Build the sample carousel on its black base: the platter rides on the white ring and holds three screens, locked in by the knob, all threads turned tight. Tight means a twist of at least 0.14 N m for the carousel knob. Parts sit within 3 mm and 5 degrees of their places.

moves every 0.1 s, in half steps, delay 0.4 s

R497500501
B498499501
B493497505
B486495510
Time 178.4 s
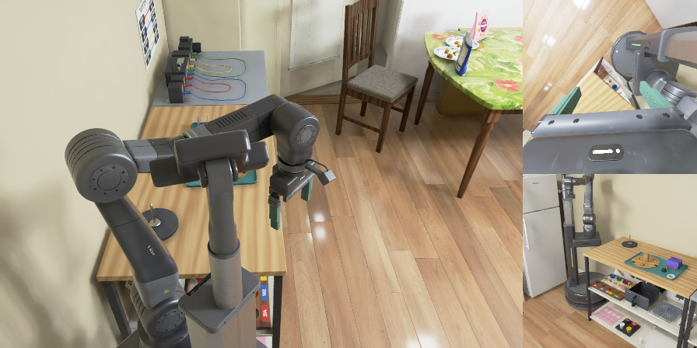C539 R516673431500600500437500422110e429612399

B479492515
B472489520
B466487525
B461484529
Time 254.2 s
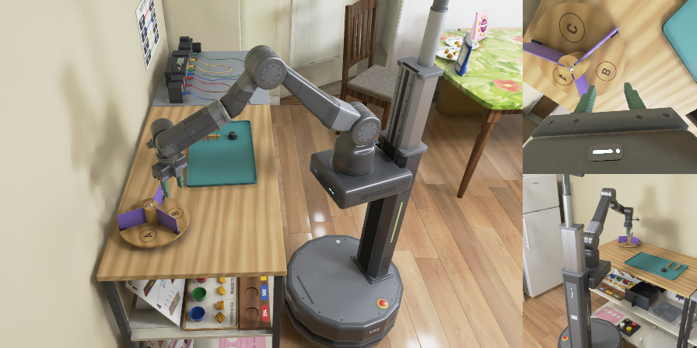C539 R427740532500600499561500579052e504630540

R535518603
R537518605503504499500
R537518605503506499500
R535516603500506500500
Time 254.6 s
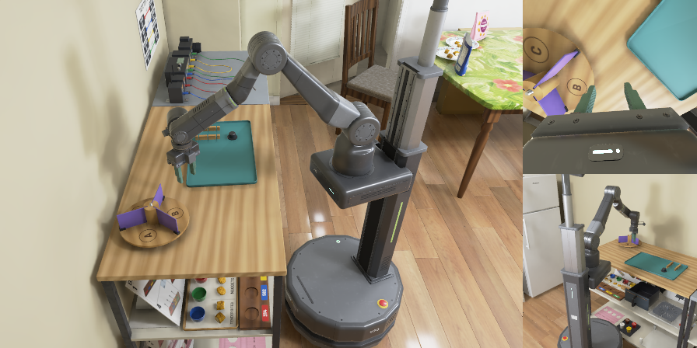C539 R436745558500600499565501576052e505625552

R535516603500506500500
R537516605
R538514603502504501500
R536512602502506501500
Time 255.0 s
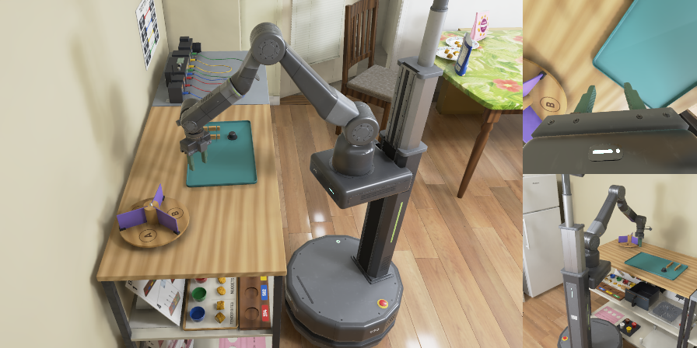C539 R442749578500600499567501574052e505624564

R535512603500506500500
R535514603500504500500
R535512603502504501500
R538512603503506499500
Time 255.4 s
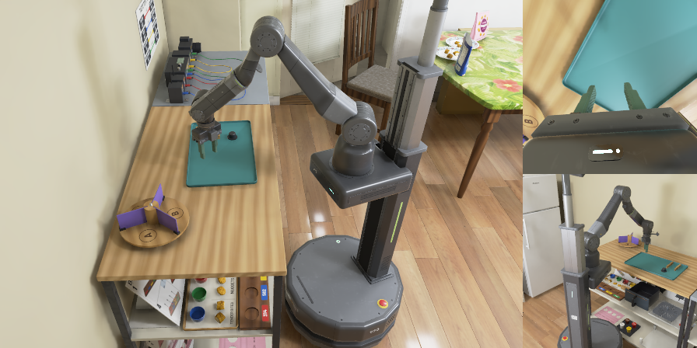C539 R450752601500600499570501571052e506624577

R538512603501506498500
R536514602500506500500
R536514602
R533516595502504501500
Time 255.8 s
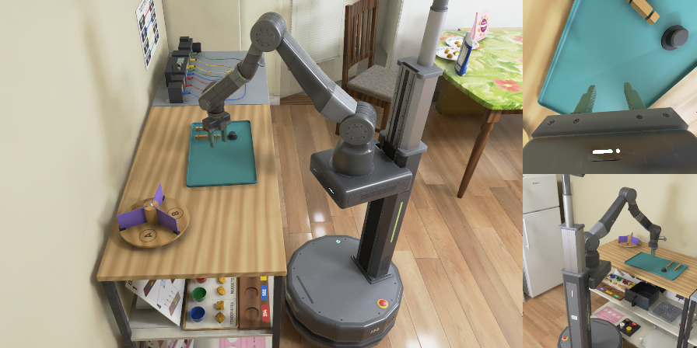C539 R457755624500600499573500569052e507626591

R531516584502504501500
R521514557503504499500
R514512532
R506506513
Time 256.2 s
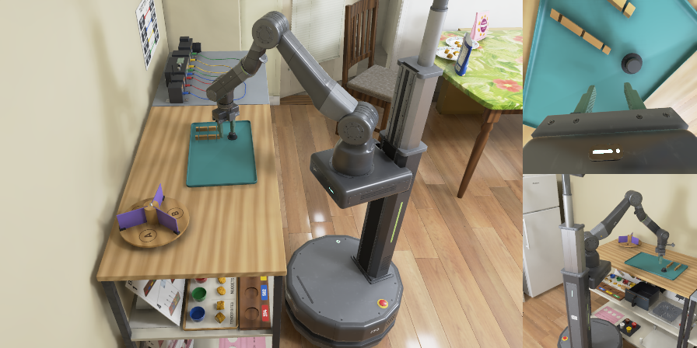C539 R466760649500600499575501566052e509630606

R502502504500500500500
hold
hold
hold
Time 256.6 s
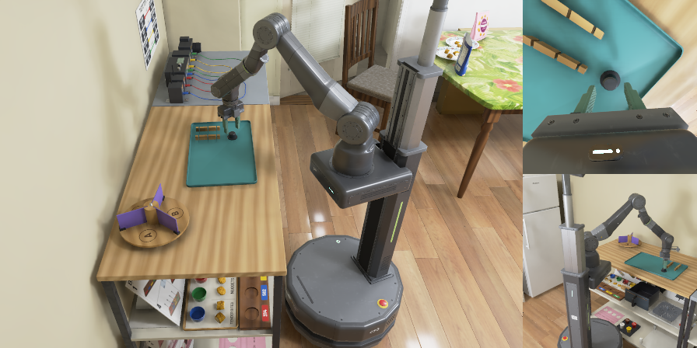C539 R468762656500600500576500565052e510633611

hold
R502498497
R503498495
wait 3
R501508498
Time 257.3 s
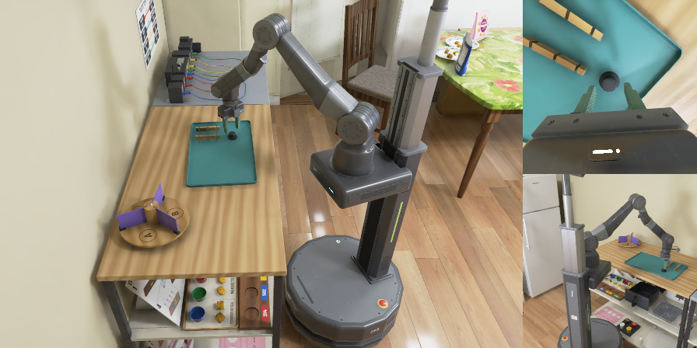C539 R468762655500600500576500565052e510634611

R500518500
R500526500
R502528501
R503522499
R501512498
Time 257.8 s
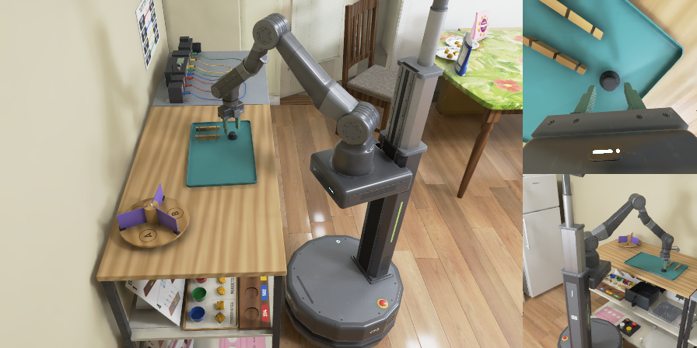C539 R468764655501600500576500565052e509635612

R501504498
hold
hold
hold
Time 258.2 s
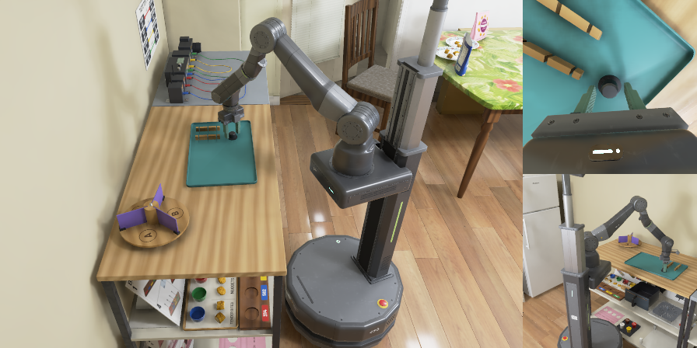C539 R468769655501600500576500565052e507638613

R503498499499500502466
hold
hold
hold
R501498498
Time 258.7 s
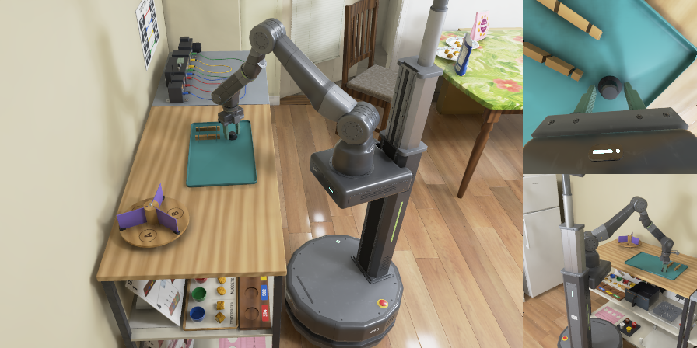C539 R468770655500600500576500565052e507638613

hold
hold
hold
R501484498
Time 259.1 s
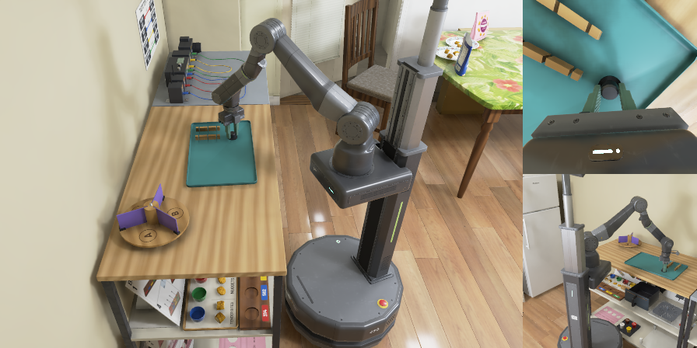C539 R468770655500600499576501565031e507638613

R500470493
R490458470502494501500
R479452445500488500500
R468452422501486498500
R462458409500482500500
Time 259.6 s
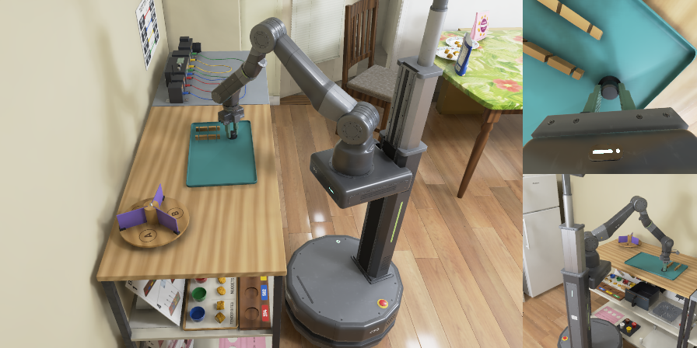C539 R467766654500600499576501565030e508636612

R460464401500480500500
R458466400498480499500
R458470400498480499500
R458472400499480502500
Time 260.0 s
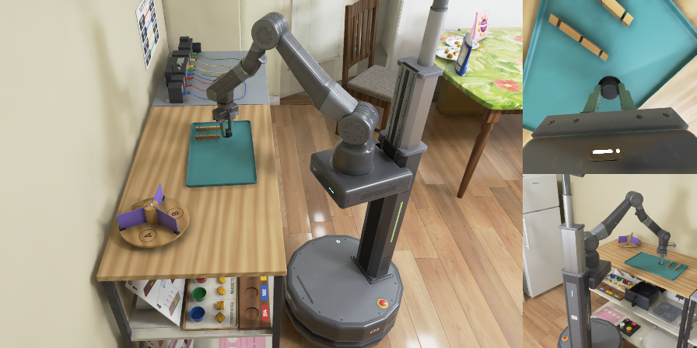C539 R461757639500600500569500573030e508629600

R458474400499480502500
R456474399499480502500
R456476399500480500500
R457478397500480500500
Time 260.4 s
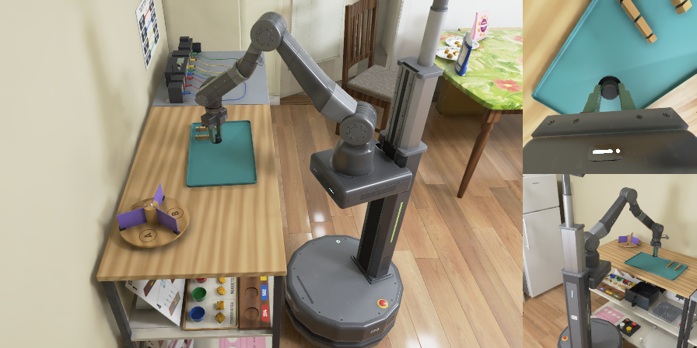C539 R451751617500600500557500582030e507625586

R457480397499480502500
R459480398497480501500
R456480399498480499500
R456480399500480500500
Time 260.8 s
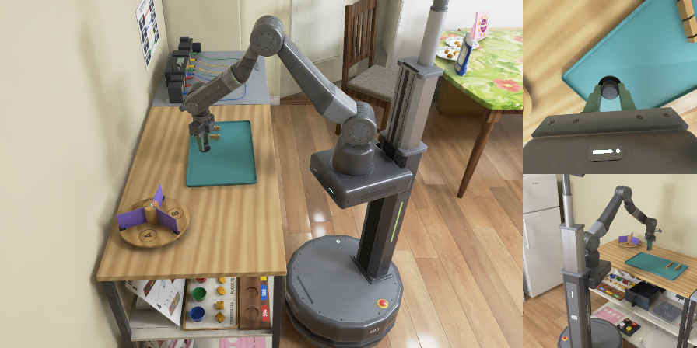C539 R441746595500600500543500590030e505624573

R457482397499480502500
R457482397499480502500
R456482399500480500500
R456484399500480500500
